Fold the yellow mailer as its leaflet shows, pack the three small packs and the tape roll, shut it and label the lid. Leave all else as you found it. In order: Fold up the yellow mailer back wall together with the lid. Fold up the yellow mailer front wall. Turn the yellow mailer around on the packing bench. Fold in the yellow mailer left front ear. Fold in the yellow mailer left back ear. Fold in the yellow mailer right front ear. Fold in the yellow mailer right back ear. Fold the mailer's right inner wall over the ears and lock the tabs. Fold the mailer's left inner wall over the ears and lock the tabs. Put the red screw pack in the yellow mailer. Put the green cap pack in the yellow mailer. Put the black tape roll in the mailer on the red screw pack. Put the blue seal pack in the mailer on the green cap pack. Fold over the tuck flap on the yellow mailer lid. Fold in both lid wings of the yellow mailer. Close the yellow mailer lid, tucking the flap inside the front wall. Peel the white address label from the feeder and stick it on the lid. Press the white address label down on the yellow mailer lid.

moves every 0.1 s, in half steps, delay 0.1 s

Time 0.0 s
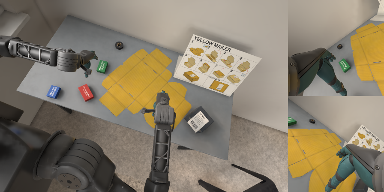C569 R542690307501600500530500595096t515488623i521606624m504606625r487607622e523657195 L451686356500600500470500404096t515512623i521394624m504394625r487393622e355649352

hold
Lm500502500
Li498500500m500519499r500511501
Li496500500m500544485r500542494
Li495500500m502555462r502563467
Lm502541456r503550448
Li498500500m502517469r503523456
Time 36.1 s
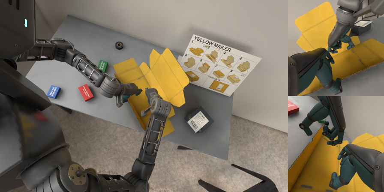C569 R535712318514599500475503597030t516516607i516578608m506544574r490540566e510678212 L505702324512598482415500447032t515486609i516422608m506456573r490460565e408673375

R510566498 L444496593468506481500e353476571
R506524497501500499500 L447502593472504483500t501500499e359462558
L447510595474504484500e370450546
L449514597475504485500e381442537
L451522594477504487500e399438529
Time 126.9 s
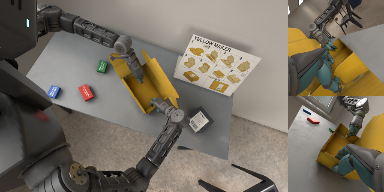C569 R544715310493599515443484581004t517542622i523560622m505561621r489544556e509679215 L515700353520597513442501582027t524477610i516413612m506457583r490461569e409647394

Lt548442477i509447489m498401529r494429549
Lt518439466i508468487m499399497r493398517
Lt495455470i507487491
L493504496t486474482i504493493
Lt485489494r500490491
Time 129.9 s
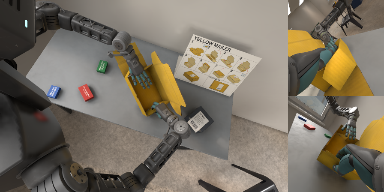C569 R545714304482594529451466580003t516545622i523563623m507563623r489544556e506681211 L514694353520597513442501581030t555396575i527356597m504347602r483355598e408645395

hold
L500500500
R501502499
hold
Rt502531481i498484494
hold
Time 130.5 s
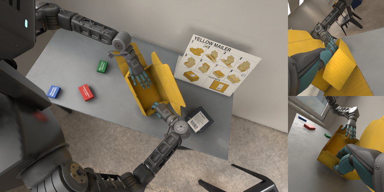C569 R545714304482594529451466580003t516545622i523563624m507564624r489544556e506681211 L514694353520597513442501581030t555396575i527356597m504347602r483355598e408645395

hold
R498498496493504493500
R497496492485506486500
R494496489481506482500
R495496490481508482500t501531481
R495494493481508482500
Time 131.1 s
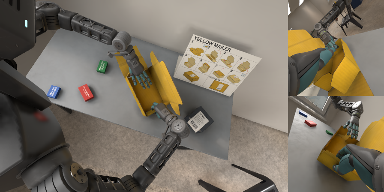C569 R545714302493598519451480585003t516545622i523563624m507563624r489544556e506680206 L514694353520597513442501581030t555396575i527356597m504347602r483355598e408645395

R496496496481506485500
R494498500480504487500
R493500507477504487500
R493500510475502488500t500531481
R492502512478502488500
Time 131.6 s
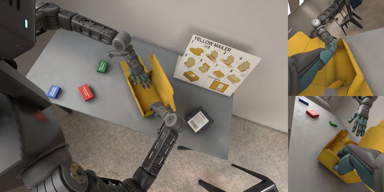C569 R544714301507600500454503589003t516545622i523563624m507563624r489544555e510677207 L514694352520597513442501581030t555396575i527356597m504347602r483355598e408645395

R496502507487500493500
R497502503
Rt499530482m499489495
hold
R500500500499500499500 L501506499500502500500
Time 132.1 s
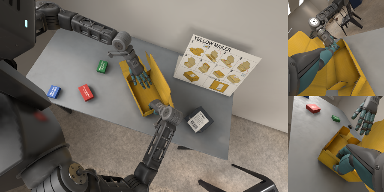C569 R543714302511599492455512588003t516545622i523563624m506563624r489543555e511677209 L514694352520597513442501581030t555396575i527356597m504347602r483355598e408645395

L514536494505506507500
L526570486508510512500
L536586482509514517500
L533588482509514517500
L524580486508508512500e552514461
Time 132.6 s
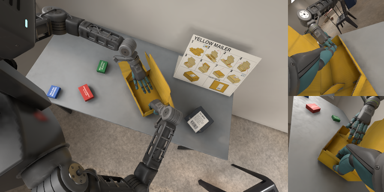C569 R543714302511599492455512588003t515545622i523563624m506563624r489543555e511677209 L519708350512598517449491586030t555396575i527356597m504347602r483355598e421650387

L512570492507504507500
L507554495506500503500
L503544497504500501500
Rt498530482i498483493 L500534497
L500526500
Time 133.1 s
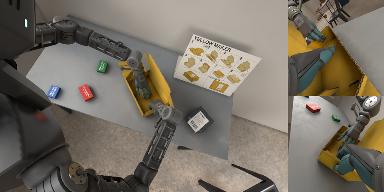C569 R543714302511599492455512588003t515545622i523563624m506563624r489543555e511677209 L522724349507597522452484586030t555396575i527356597m504347602r483355598e426653382

L500514500
Lm501501501
hold
hold
R500498500503500503500 L500508497
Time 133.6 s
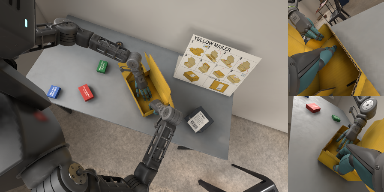C569 R543714302511599492455512589003t515545622i523563623m506563624r489543555e511677209 L522726349508598521452486586030t555396575i527356597m504346601r483355598e425654382

R500498500506502508500 L500514497m501502502
R499500501507504510500
R499498501509504508500 Li500501501m500503503
R499500501509504508500t499531481i499485494m500491496
R500500503509504511500 Lm501503504
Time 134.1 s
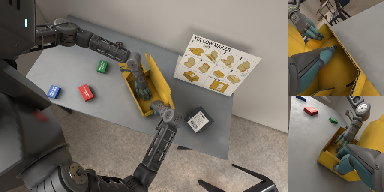C569 R543714302505600498457504590003t514543622i523561623m506562623r489544556e509678208 L522727348509598520452487587030t555396575i527356596m504346600r483355598e425655381

R499500504509504511500 Li500501501m501501503
R500502503509504511500t500533480i498487494 Lm501502503
R500508503507504510500i498488495m499493497 Lm501503504
R499512504t501535479m499494497 Lm501502503
R499518504504502504500 Lm502503504
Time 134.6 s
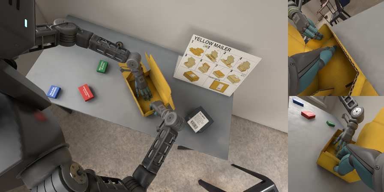C569 R543714303500600503459497591004t513541623i523559623m506560623r489544556e508679207 L522727348509598519452487587030t555396575i526357597m504345601r483355598e425655381

R499524504506502505500 Lm502502502
R499528504t508536478i499491496m500490494 Lm502503504
R499532504502502507500 Lm502503503
R497534503 Lm502502502
hold
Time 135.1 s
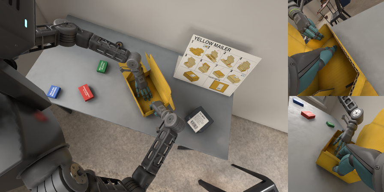C569 R543714303500600507458494591003t515540623i523558622m507559622r489544556e507679206 L522727348509598519451488587030t555396575i527357597m504346601r483355598e425655381

Lm502504504
Lm502504504
hold
R497534503499504510500
R496536502 Lm502504505
hold
R496538502499504510500
R494540500 Lm502504504
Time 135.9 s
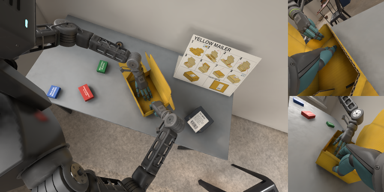C569 R543714303501600508458493590003t515540623i523558622m507559622r489544556e507679206 L522727348509598519452488587029t555396575i527357597m504347602r483355598e425655381

R496542499
R496544499 Li500499500
R493544499499504510500 Lm502504505
R494546497
R493548499499504513500
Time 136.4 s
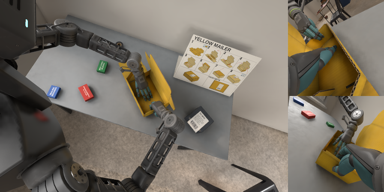C569 R543714303501600509458492590003t515540623i523558622m507559622r489544556e506679205 L523727348509598519452488587030t555396575i527356597m505347602r483355598e425655381

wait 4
Lm501504504
hold
hold
R494544497501504514500 L492516500
R496542496505504515500 L492520500m501503504
R496540496509506517500 L493520499i500502502
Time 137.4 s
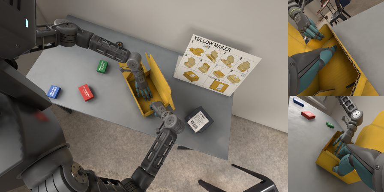C569 R543714303500599511457490590003t515540623i523558622m507559622r489544557e505680205 L523727348510598519452488587030t555396575i527356596m504346601r483355598e425655381

R496536496509506517500
R497534494509504517500r501499499 Li500502502
R498530496509504517500 Li500501501
R498528496509504517500r501499499 Li500501500m501505506
R498524496510504515500
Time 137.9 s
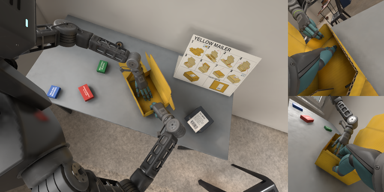C569 R543714303495598521458479588004t515541623i523559623m507560622r489545558e503681204 L522728349510598518451489587031t555396575i526356596m504345600r483355598e424656381

R497522497510504515500t506536479 Li501502501
R496520496509504514500 Li501501501m502505505
R494522497505502513500 Li501500500
R492526500i498489496 Li501499500m503506506
R492528500499502510500 Lm504507508
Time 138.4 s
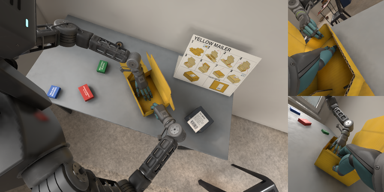C569 R544714303490595530460469586004t515542622i523561623m507561623r490546559e501682204 L523728349510598518451489587031t555396575i526356595m503345600r483355598e425656381

R490532502 Li501501502
R490536502 Li501503503m504507508
R490538502 Lm504508508
R489542503496502510500 Lm504507508
R489544503r500498499 Li500502502m505507507
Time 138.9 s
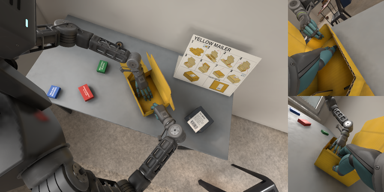C569 R544714303491595531460468586004t515542622i523561624m507561623r489546559e500682204 L523727348511598518451490587029t555396575i527357597m503347602r483355598e424656381

R489544503492502509500 Li500502503
R487544505490502507500
R487544505488502508500 Li500501502
R487544505486502506500 Li500501501m505507507
R487544505486502506500 Lm505506506
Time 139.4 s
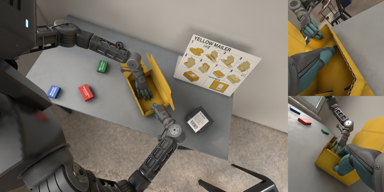C569 R544715302492595529460470587004t516543622i523562624m507562623r489546560e501682203 L523727348511598517451490587029t555396575i527357598m504348602r483355598e424656381

R487544505486502506500 Li500501500
R486546506486502506500
R486546506486502506500 Li499500500
R487546505485502508500
R487548505485500508500
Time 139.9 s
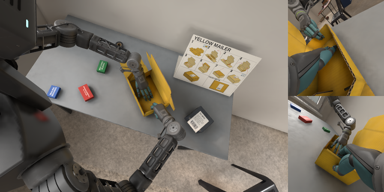C569 R544715303495597524460476588004t516543622i523562624m507562623r489545559e502681204 L523727348511598518451490587029t555396575i527357597m504347602r483355598e424656381

Lm505506507
hold
R486548503
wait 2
Rt502518492i499494498m499494497 Lm505506507
Rt501500500i500499500m500499500r500500501
R486546503t500498500i500502500m500502500
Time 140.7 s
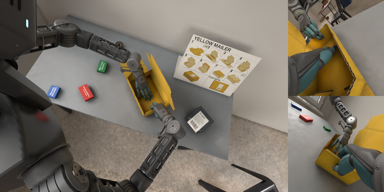C569 R544715303496598522459479589004t516543622i523562624m507562623r489545558e503681204 L523727348511598518451490587030t555396575i527357597m504347602r483355598e424656381

Rt500497500i500505500m500505500r500500501 Li500500501
Rt500498499i500505500
Ri500501500m500501500r500501501 Lm505507508
Ri500496500m500497500r500501502 Li500503503
R489546498489500509500r500501503 Li500504504m505509509
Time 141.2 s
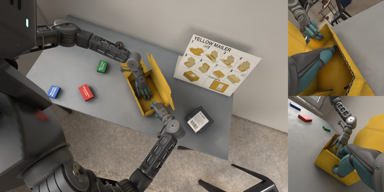C569 R544715304496597522460478589014t516536622i523566624m507566623r489544556e503681204 L523727349511598518451490587030t555396575i527356597m504346602r483355598e424656381

R490542496 Li500502502m505510510
R491532498488500508500r500501504 Li500499499
R493524499486500506500t499502500r500501503 Lm505507506
R494516500486500506500r500501503 Li500499498m505506506
R497510500487500505500t499503500r500501503 L490506499i500501500m505506505
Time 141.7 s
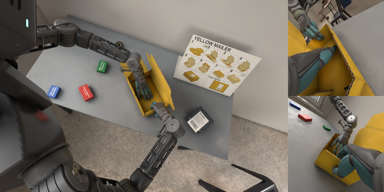C569 R544715304496598518460481590011t516537622i523562624m507563623r489545557e504681205 L523727348511598518451490586030t555396575i526356597m504346602r483355598e424656381

R499502501 L494488503i501500500m505506507
R500498503489500506500 L497466506507502507500m505506506
R502498504486500512500t500502499 L499448510501502501500m504505505
R506500505488498516500 L499432516494502497500i500501500m499499499
R506500505487498518500 L492420520487502493500m496495495e473474532
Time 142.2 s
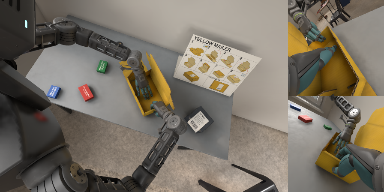C569 R544714304490599509461487591009t515538622i523562624m507563623r489546560e508679209 L522719350509598519452488587027t555396575i527356597m509352608r483355598e424652384

R503502506487498518500 L481420526485500489500m496495495
R502504504487498518500 L469426542487500485500
R503506503487498518500 L470448541491500489500
R503506503487498518500t501502499r500499500 L485476522494500495500i499500501
R504508501488498516500
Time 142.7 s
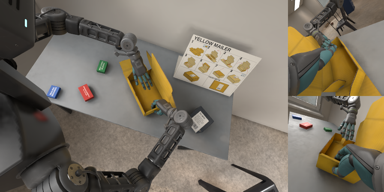C569 R544713305475597499460491591010t515537622i523562624m507563623r489546559e513676217 L517701357519598509452501588029t555396575i527357596m505347603r483355598e413648392

Rt501504498r500499500 L501502499
hold
hold
Rt502506498r501499500 Li500500499
Lt504502500i500501501m499501501
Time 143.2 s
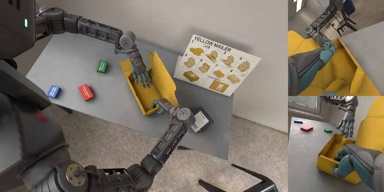C569 R545713305471596496460492591011t516536622i523562624m507563623r489545558e514676219 L517701357519598508452502588029t555396575i526357597m505347603r483355598e412648392

Rt502507498 Lt519519511i496509510m499522516r500509508
Rt502507497 Lt521547530i492518517m499569521r502545523
Rt502508497 Lt500575543i491527520m501599490r505589505
Rr500499500 Lt456589539i493529517m502579459r507589466
Rt502509497 Lt442570521m503538453r505555450
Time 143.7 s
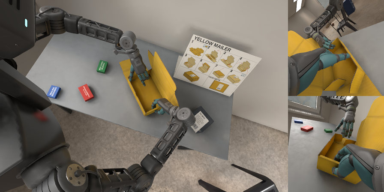C569 R545713305471596496460492591011t516537622i523562624m507563623r490545558e514676219 L517701357519598508452502588039t562470620i517385619m505448601r488444605e413648392

Lt459539505
Rt502510497r500499500 Lt483519497m500502491
Lt491508497r500500494
Rt502510496 Lr500499495
Rt502511496r500499500
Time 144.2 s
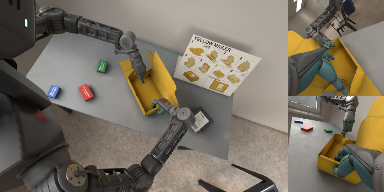C569 R545713305471596496459492591011t516537622i523562624m507563623r489545558e514676219 L517701357519598508452502588072t516513623i515394624m506456575r490460567e413648392

Lt499500500
hold
Rt502511496r500499500
Rt503512496
Rt503512495
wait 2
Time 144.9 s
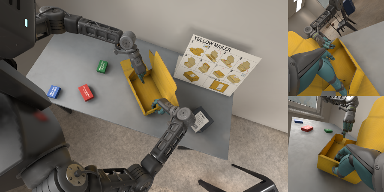C569 R545713305472596496459492591009t516538622i523562624m507563623r489545558e514676219 L517701357519598508452502588072t515513623i515394624m506456575r490459566e413648392

hold
R497512494t502511496 L499500499
R495512490 L497500494 B502501500
R494512483 L495500487 B505503500
R491512478 L492502482 B508505500
R489512474 L491502478 B510507500
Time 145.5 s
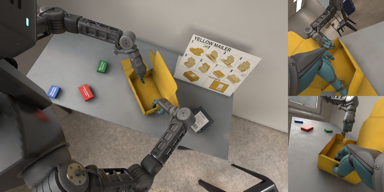C569 R545713305472596496459492591009t516539622i523562624m507563623r489545558e514676219 L518701357519598508452502588072t515513623i515394624m506456575r490459566e413649394

R489512471 L491502475 B511508500
R487512469 L490500472 B512508500
R487512467 L490500472 B513508500
R489512468 L490500472 B512508500
R489512471r500498499 L491502475 B511508499
